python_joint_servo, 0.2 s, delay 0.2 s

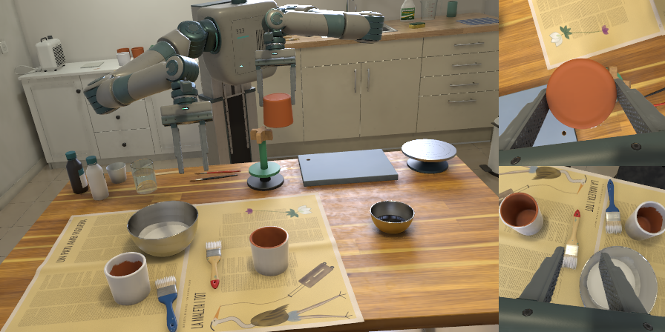R joints 53 69 -40 106 -122 91 54, 631 -559 250, 41 -22 -88, -48 -88 0, 52. L joints 89 2 -79 117 -107 94 71, 464 -154 292, 28 -24 -93, -66 -75 -1, 92. Torso joints 708. Base. Camera 1591 -987 731, -77 48 -43, 56 82 -9
right.servo_j([0.917, 1.200, -0.698, 1.844, -2.137, 1.596, 0.951])
right.gripper.move(0.052)
left.servo_j([1.561, 0.039, -1.385, 2.046, -1.860, 1.632, 1.245])
left.gripper.move(0.092)
torso.move(0.708)
base.move(0.000, 0.000, 0.000)

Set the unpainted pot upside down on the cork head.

right.servo_j([0.919, 1.198, -0.698, 1.845, -2.138, 1.599, 0.952])
left.servo_j([1.560, -0.062, -1.387, 2.009, -1.860, 1.596, 1.161])
left.gripper.move(0.082)
